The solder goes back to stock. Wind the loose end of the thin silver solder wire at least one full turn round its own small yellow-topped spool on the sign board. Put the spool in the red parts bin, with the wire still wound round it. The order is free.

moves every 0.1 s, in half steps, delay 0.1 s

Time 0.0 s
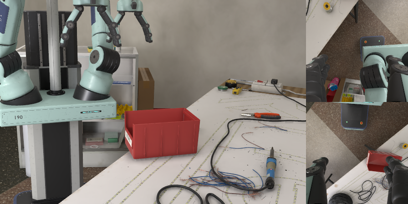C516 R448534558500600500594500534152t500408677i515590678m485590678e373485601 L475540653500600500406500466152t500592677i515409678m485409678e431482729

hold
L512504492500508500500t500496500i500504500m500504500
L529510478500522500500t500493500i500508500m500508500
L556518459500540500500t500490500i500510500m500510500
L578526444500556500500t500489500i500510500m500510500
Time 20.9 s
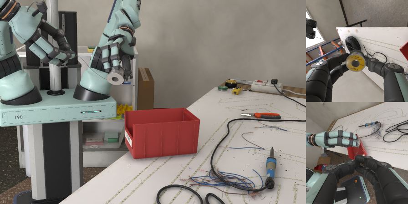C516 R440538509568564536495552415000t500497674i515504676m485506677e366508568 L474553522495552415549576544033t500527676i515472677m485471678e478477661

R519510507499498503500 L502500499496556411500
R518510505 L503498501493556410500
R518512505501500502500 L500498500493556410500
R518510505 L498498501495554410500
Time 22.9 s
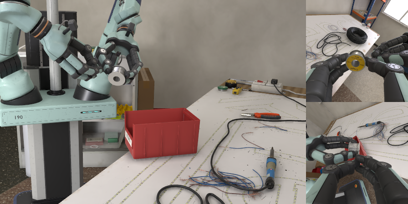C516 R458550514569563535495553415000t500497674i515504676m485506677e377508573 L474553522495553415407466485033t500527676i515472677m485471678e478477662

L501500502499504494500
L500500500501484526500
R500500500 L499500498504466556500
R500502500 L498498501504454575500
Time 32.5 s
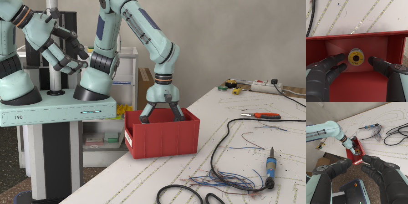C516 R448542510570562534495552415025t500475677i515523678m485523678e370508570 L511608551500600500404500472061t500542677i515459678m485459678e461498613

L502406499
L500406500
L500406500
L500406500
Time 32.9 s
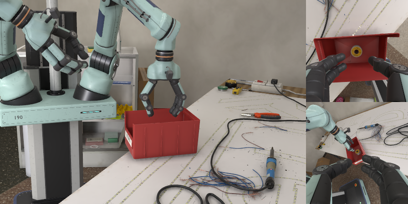C516 R448542510570562534495552415025t500475677i515523678m485523678e370508570 L511588551500600500404500473061t500543677i515459678m485459678e461492620

L500416500
L500432500
L500456500
hold
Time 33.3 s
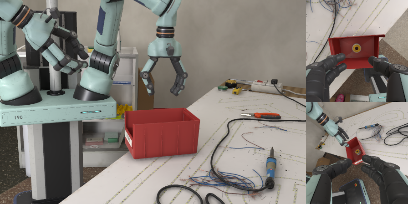C516 R448542510570562534495552415025t500475677i515523678m485523678e370508570 L511570551501600500404500472061t500543677i515459678m485459678e461489624

hold
hold
hold
hold
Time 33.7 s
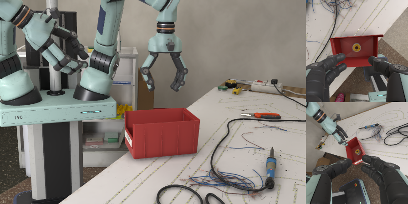C516 R448542510570562534495552415025t500475677i515523678m485523678e370507570 L511568551500600500404500473061t500543677i515459678m485459678e462489624

hold
hold
hold
hold
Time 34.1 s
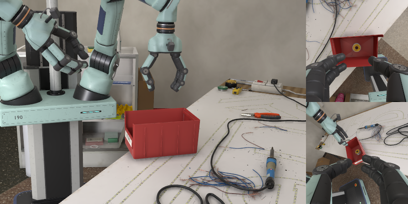C516 R448542510570562534495552415025t500475677i515523678m485523678e370507570 L511568551500600500404500473061t500543677i515459678m485459678e462489624

hold
hold
hold
hold
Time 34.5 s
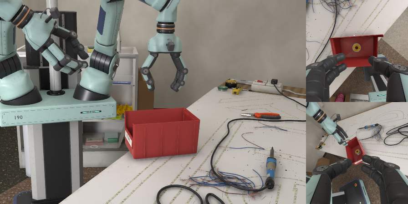C516 R448542510570562534495552415025t500475677i515523678m485523678e370507570 L511568551500600500404500473061t500543677i515459678m485459678e462489624

done
